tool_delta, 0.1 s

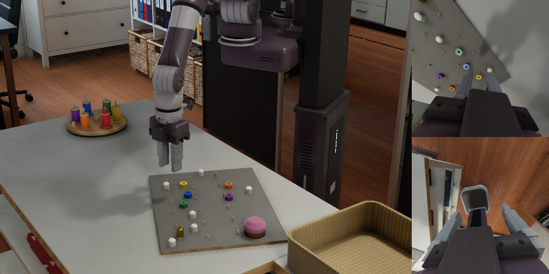R 25 571 2294, 0 100 0, 50 0 86, 94. L -97 690 1441, -1 100 1, -75 -1 66, 34. Base. Camera 789, 0 39 92, 100 1 0

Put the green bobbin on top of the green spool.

R500500500 L517456515501501495500 B500500500
